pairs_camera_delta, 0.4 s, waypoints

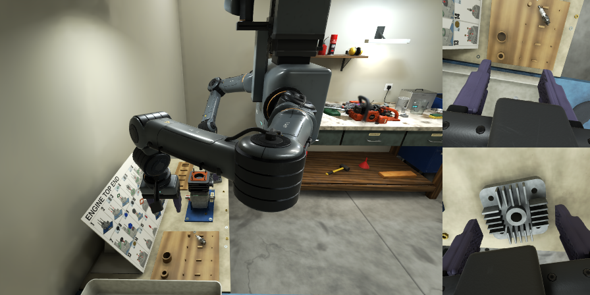R -43 148 1286, 0 89 46, -24 -45 86, 94. L -165 179 670, 1 74 68, 100 0 -2, 62. Base. Camera 772, 0 -89 -46

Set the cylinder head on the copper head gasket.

R: position x=-1 y=+28 z=+14 rotation rx=+0.0 ry=-0.1 rz=-0.1 | L: position x=+0 y=+0 z=+0
